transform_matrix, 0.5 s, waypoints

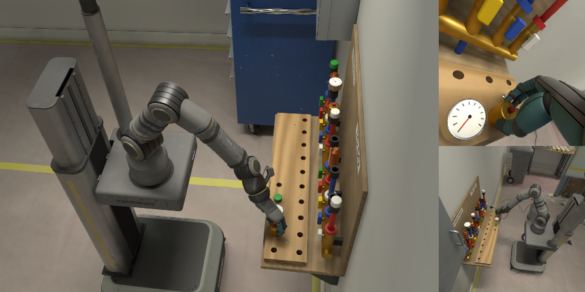R 480 -145 55, 5 -5 -100, 68 -73 7, 28, tips 13 18 104, 20 58 105, 5 59 105. Base. Camera 516 -925 1348, -15 64 -76, 99 15 -7
matrix: 0.729 0.683 0.047 0.480 0.685 -0.727 -0.050 -0.145 0.000 0.068 -0.998 0.055; gripper: 0.028; thumb: 0.013 0.018 0.104; index: 0.020 0.058 0.105; middle: 0.005 0.059 0.105
base: 0.000 0.000 0.000

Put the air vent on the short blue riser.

matrix: 0.729 0.683 0.047 0.485 0.685 -0.727 -0.050 -0.145 0.000 0.069 -0.998 0.131; gripper: 0.013; thumb: 0.014 0.031 0.101; index: 0.019 0.051 0.104; middle: 0.005 0.054 0.103
